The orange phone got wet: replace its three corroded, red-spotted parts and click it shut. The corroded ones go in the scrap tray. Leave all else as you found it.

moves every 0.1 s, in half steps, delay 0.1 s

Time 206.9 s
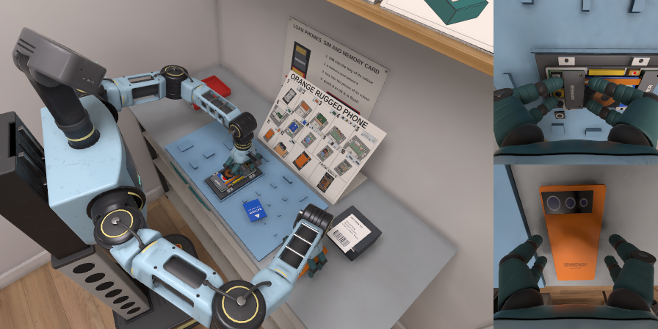C551 R540723336500600500562500421094t519445631i519555631m481555631r481445631e492648279 L495720417500600500421500439028t519522609i519477609m481465618r481522610e434659465

Lt500494496i500510494m500515494r500490494
Lt500499500i500503500m500509492r500497500
Lt500499500i500502499m500504499r500498499
Lt500495497i500508495m500515495r500492495
Lt500489492i500516488m500525490r500484488
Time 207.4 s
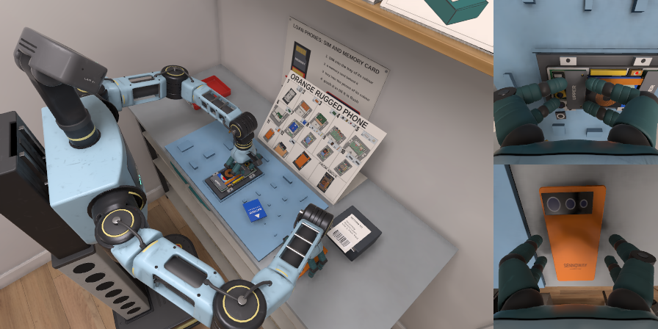C551 R540723336500600500562500421094t519445631i519555631m481555631r481445631e492648279 L495720417500600500421500439020t519519608i519482608m481469615r481518608e434659465

Lm500525488r500486489
Lt500505503i500492506m500508495r500508506
Lm500509492
Lm500510491
Lm500513490
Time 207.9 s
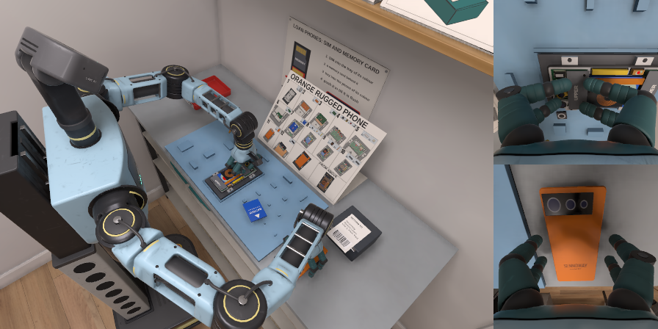C551 R540723336500600500562500421094t519445631i519555631m481555631r481445631e492648279 L495720417500600500421500439019t519519609i519483608m481471613r481516608e434659465

R497498500 Lm500515490r500503501
Lm500516490
Lm500516490
Lm500516491
Lm500516492
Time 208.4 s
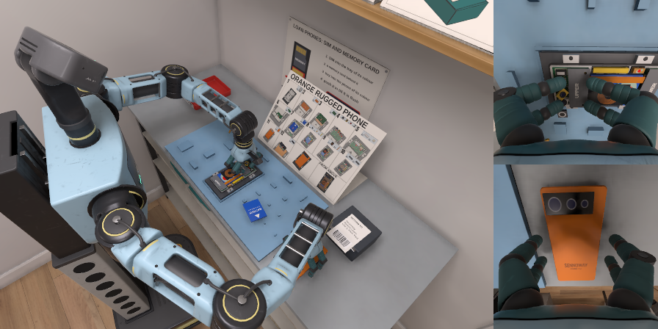C551 R540723336500600500562500421094t519445631i519555631m481555631r481445631e492648279 L495720417500600500421500439022t519520609i519481609m481484605r481519609e434659465

Lm500500502
Lm500494506
Lm500492506
Lm500494504
hold
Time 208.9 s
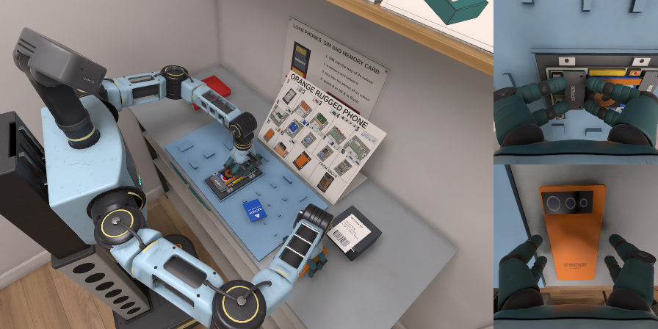C551 R540723336500600500562500421094t519445631i519555631m481555631r481445631e492648279 L495720417500600500421500439022t519520609i519481609m481482608r481519609e434659465

hold
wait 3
L497508500500498500500
L497516500
L499518502
hold
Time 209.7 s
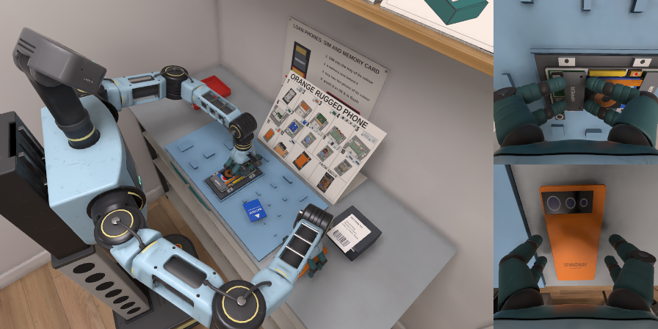C551 R540723336500600500562500421094t519445631i519555631m481555631r481445631e492648279 L495721417500600500422500438022t519520609i519481609m481480609r481519609e434660464

hold
hold
Lt500495500i500505500m500505500r500495500
hold
Lt500495500r500495500
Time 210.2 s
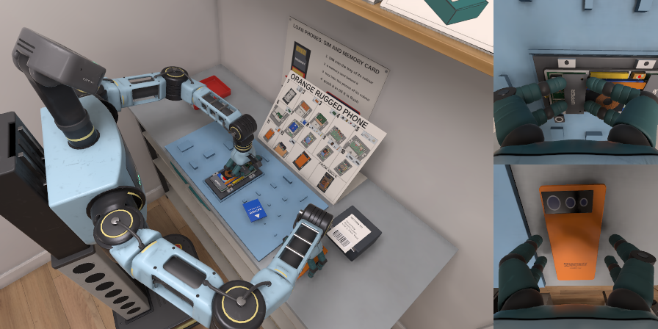C551 R540723336500600500562500421094t519445631i519555631m481555631r481445631e492648280 L495722417500600500422500438019t519518609i519482609m481482609r481518609e434660464

Lt500499500i500501500m500501500r500499500
Lt500497497i500505496m500505497r500495497
Lt500494495i500510493m500509494r500491494
Lt500492494i500512491m500512492r500488492
Li500512492
hold
L497500500501500498500
L497500500502500494500
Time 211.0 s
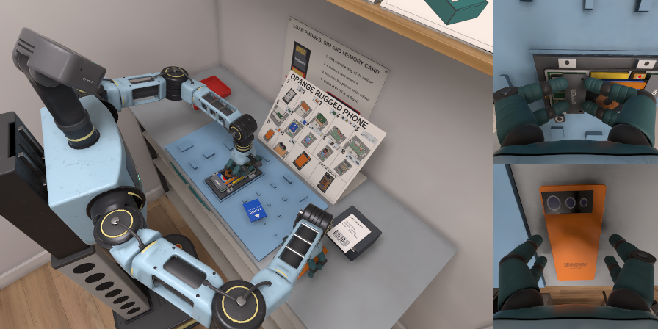C551 R540723336500600500562500421094t519445631i519555631m481555631r481445631e492648280 L495722417500600500422500438017t519517609i519483609m481483609r481516609e435660464

L497498500504500493500
L497496500504500493500
L497496500502500494500
L496494502
hold
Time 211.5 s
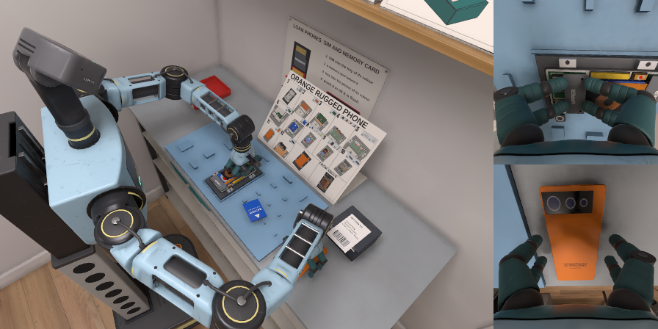C551 R540723336500600500562500421094t519445631i519555631m481555631r481445631e492648279 L495722417504600502422505438017t519516608i519483609m481483609r481516609e434660465

L496494502
L497494500
hold
L497494500
Lt500493497i500514492m500504499r500493496
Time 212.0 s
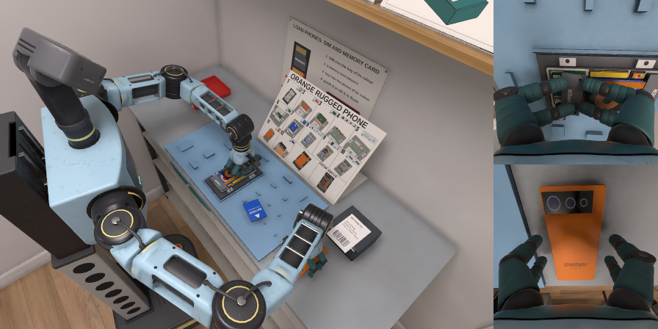C551 R540723336500600500562500421094t519445631i519555631m481555631r481445631e492648279 L495721417504600502422505438006t519511606i519489605m481493602r481508604e434659465

Lt500495499i500508497r500496499
Lt500503504i500494506m500494506r500506506
L499498502m500493506
Lr500506504
Lt500502501
